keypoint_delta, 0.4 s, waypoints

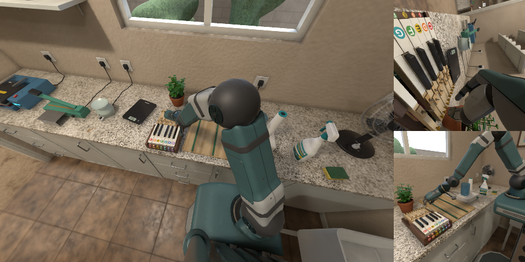R -137 625 530, 13 78 62, -94 -9 32, 9, tips 15 30 124, 15 64 126, 6 43 73. Base. Head 10 56. Camera 757, 0 83 56, 100 0 0

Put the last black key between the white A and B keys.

R562483608503535432508530458t500500500i500500500m500501502 B500500500 E496498
